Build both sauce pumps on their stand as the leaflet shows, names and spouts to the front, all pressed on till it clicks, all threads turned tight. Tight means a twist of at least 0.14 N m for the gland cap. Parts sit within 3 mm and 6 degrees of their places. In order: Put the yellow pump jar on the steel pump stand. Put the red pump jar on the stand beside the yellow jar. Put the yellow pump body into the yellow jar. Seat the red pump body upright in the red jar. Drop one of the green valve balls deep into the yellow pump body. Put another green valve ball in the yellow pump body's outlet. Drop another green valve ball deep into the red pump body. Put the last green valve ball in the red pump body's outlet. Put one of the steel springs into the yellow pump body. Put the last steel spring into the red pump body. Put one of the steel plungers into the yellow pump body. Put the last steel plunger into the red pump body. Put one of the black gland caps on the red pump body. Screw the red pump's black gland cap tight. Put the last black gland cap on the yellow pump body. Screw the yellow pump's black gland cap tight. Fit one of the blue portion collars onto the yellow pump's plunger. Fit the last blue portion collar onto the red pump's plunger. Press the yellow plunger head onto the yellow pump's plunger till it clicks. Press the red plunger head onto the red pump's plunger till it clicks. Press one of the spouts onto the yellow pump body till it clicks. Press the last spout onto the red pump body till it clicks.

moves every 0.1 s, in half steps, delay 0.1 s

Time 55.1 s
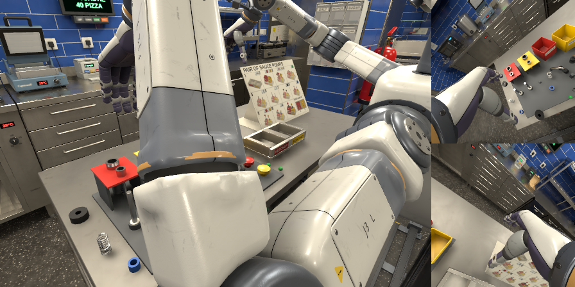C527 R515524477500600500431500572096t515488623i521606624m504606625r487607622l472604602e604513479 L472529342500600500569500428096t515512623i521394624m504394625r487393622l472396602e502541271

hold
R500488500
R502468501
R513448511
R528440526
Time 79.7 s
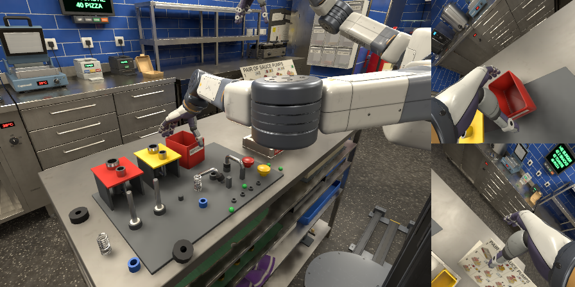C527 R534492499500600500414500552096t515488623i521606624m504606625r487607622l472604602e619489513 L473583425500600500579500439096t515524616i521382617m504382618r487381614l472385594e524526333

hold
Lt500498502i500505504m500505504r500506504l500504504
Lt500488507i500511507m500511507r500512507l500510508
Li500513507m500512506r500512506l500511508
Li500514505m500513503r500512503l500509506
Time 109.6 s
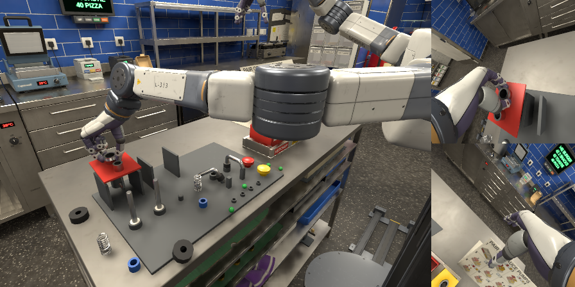C527 R533492499500600500414500552096t515488623i521606624m504606625r487607622l472604602e619490513 L432568381500600500599500487023t515473624i524436626m507434626r490459557l479459552e525517330

L564384539500502500500e511446478
L587412555r500498499e512458476
L605442567e511470478
L617470572e507484486
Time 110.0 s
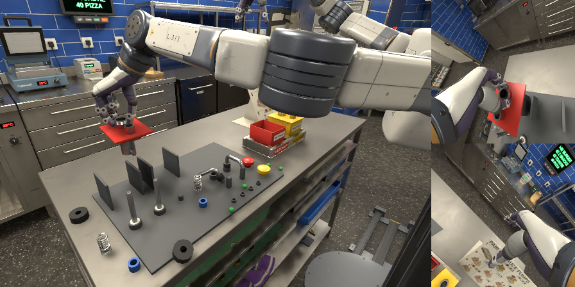C527 R534492499500600500414500552096t515488623i521606624m504606625r487607622l472604602e619490513 L443548388500600500599501486023t515473624i524436626m507434625r490458556l478458551e526510327

L622488577e504490493
L624498579499502498500e501488504
L623502579e496486518
L625502581e493486529
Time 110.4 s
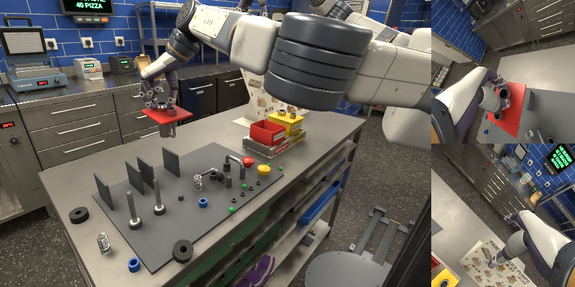C527 R534492499500600500414500552096t515488623i521606624m504606625r487607622l472604602e619489513 L466544403499600500599501485023t515473624i524436626m507434625r490457556l478458551e528507325

L625500581e490484542
L622500577e489482553
L624502579499502498500e489480561
L622500577e490478573
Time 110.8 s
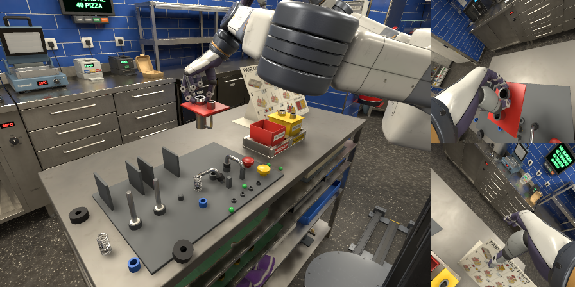C527 R534492499500600500414500552096t515488623i521606624m504606625r487607622l472604602e619490513 L491545419499600500599501485023t514473624i524436626m507434626r490457556l478458551e526504332

L623500579499502498500e491480583
L623500579e496476594
L620502578
L619512574
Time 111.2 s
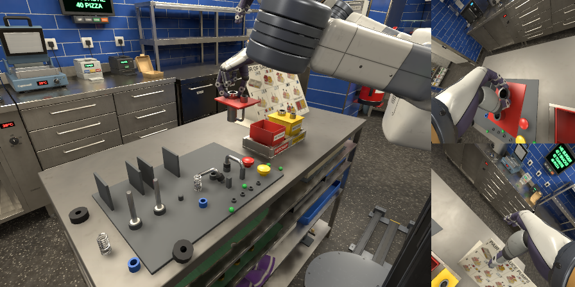C527 R534492499500600500414500552096t515488623i521606624m504606625r487607622l472604602e619489513 L515545434500600500599500484023t514473624i524436626m507434626r490457556l478458551e524499348

L615530573499502498500
L595560560t505468488i497516494e509516595
L568586544e508530578
L540594525
